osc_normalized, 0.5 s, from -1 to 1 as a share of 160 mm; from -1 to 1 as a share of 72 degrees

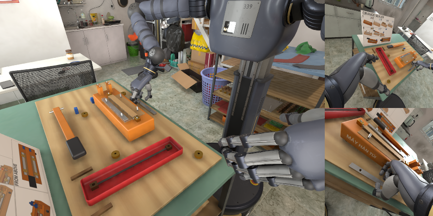R 410 -238 28, 0 0 -100, 100 -1 0, 14, tips 17 26 106, 17 68 108, 6 44 74, -10 40 66, -22 40 59. L 517 297 255, -36 -74 -57, -93 31 18, 96, tips 15 12 123, 21 -106 124, 4 -106 125, -13 -107 122, -28 -104 102. Base. Camera 766 371 441, -51 -67 -54, -78 63 -3

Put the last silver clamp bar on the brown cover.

[0.005, 0.003, -0.078, 0.006, 0.003, 0.000, 0.69, 0.000, 0.000, 0.000, 0.000, 0.000, 0.000, 0.000, 0.000, 0.000, 0.000, 0.000, 0.000, 0.000, 0.000, 0.000, 0.000, 0.000, 0.000, 0.000, 0.000, 0.000, -1.00, 0.000, 0.000, 0.000, 0.000, 0.000, 0.000, 0.000, 0.000, 0.000, 0.000, 0.000, 0.000, 0.000, 0.000, 0.000, 0.000, 0.000, 0.000]
